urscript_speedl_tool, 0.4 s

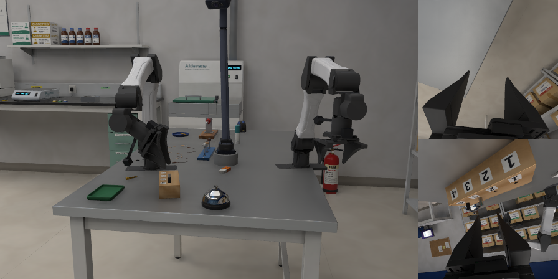R -141 312 1178, 82 54 -18, 26 -8 96, 35. L 383 293 1153, -3 100 -2, 99 3 11, 75. Camera 404, 0 19 98, 100 0 0

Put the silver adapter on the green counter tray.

speedl(in_tool([-0.004, 0.001, 0.000, -0.01, -0.03, -0.05]), a=5) # right
rq_move(136) # right
speedl(in_tool([0.000, 0.000, 0.000, 0.00, 0.00, 0.00]), a=5) # left
rq_move(0) # left
